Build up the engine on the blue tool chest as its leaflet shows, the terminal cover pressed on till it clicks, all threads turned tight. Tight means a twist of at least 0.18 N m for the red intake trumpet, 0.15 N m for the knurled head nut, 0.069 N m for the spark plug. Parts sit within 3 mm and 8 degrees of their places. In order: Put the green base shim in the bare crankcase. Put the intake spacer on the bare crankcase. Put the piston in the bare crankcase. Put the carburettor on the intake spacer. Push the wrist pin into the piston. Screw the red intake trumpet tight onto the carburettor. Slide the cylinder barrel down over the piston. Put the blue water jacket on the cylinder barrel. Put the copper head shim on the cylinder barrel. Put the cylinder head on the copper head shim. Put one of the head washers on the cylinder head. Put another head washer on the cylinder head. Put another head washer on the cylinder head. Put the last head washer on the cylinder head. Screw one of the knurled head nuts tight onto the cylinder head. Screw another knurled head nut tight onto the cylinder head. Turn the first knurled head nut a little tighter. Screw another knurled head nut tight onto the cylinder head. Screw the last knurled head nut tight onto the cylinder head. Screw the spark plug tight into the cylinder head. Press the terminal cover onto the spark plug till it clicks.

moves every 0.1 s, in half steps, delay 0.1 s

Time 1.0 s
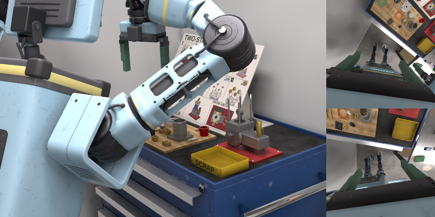C517 R486574573501600500583500444110e534549521 L441549620499600500583501444110e376531636

hold
L510500493
L525500483
L544500471
L556502460
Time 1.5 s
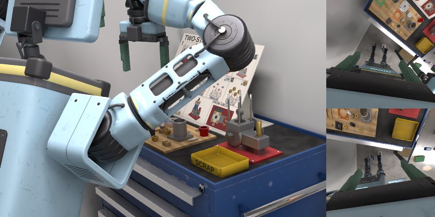C517 R486574573501600500583500444110e534549521 L444549617499600500583501444110e379530635

L554502461
L542500472
L523500484e519494479
L508500494
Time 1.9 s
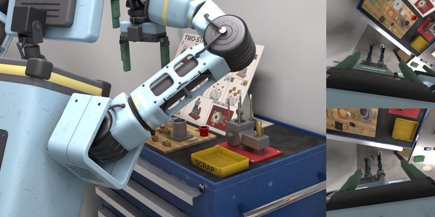C517 R486574573501600500583500444110e534549521 L455549610499600500583501444110e389530629

hold
hold
hold
R499494498e507508514 L499494498e504502504
R498480496e514518536 L498480496502500499500e504490503
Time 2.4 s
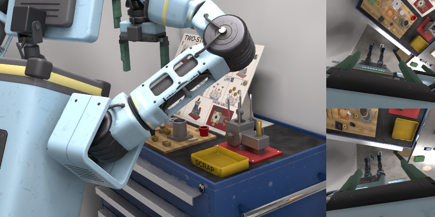C517 R486574573501600500583500444110e534549521 L455549610499600500583501444110e390529627

R499464498502500499500e512508541 L498462496e499468494
R499450498e502480521 L496448496502500499500e495454487
R496440497502500499500e490456503 L496440496e497450481
R496448497e490452494 L497448495502500499500e496454484
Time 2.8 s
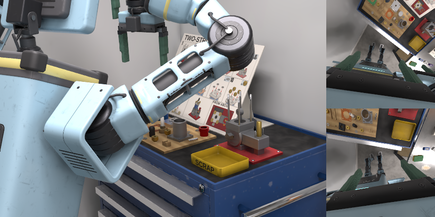C517 R486566573501600502583500444110e535549527 L455541609500600501583501444110e390523626

R498456496e490456489 L498456496e495456487
R500460500500500500500e489458488 L500458500e495458485
R501460502e487458487 L501458502e495458480
R500464500e486460485 L501464502e495460480
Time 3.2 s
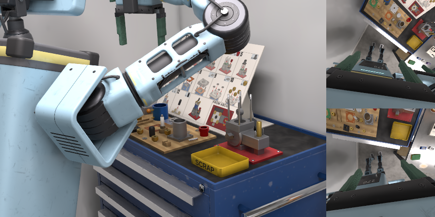C517 R485555572501600502583500444110e533539525 L454529608501600502583501444110e389513622

R501470502e486462482 L504472503e494464479
R505484506498500501500e486470482 L506484508498500501500e495472480
R506502508496500502500e494490492 L509502513495500503500e503490492
R505506506 L507508510
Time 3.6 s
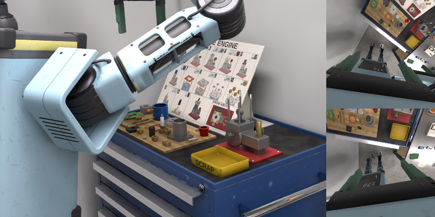C517 R486548572501600501583500444110e530531522 L455523609500600502583501444110e388505617

hold
hold
hold
R496496497500500500500
